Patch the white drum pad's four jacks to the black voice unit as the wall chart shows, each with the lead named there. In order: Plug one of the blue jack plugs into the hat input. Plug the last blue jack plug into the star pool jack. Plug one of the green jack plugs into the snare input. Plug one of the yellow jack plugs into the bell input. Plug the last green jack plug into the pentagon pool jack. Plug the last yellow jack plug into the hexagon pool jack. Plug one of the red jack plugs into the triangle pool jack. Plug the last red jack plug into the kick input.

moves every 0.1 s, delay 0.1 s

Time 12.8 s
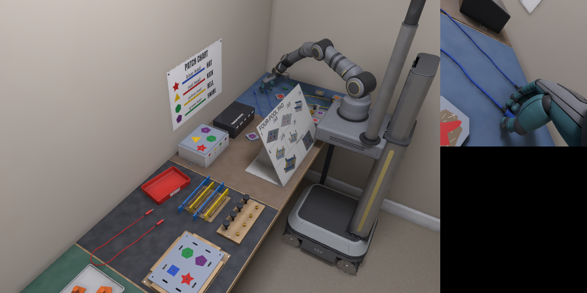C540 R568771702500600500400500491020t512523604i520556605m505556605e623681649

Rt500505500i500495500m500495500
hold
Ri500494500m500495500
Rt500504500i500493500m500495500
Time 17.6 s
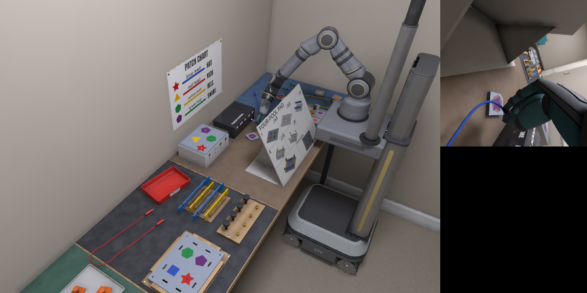C540 R546756603464593502472492404005t512530604i520546605m505548605e618655621

hold
hold
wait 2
R498502501501503495500
R495504502503505489500
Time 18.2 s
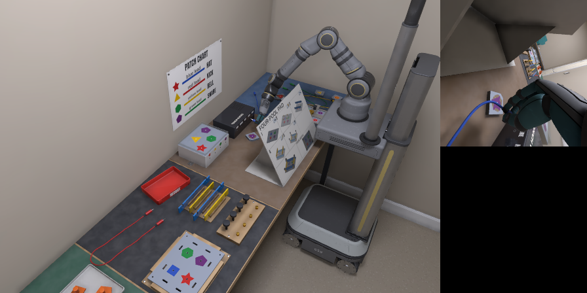C540 R546756604464593502472492404005t512530604i520546605m505548605e618655621

R493506502504508484500
R492507502505509482500
R492507502505509482500
R492507503506509482500
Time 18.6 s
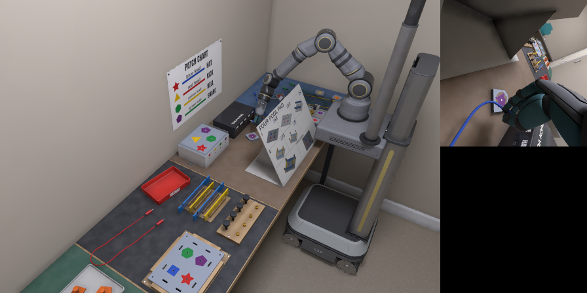C540 R544758605480598509464501407005t512530604i520546605m505548605e614656616

R492507503506510482500
R491507503507510482500
R491508502507510482500
R492508502507509483500
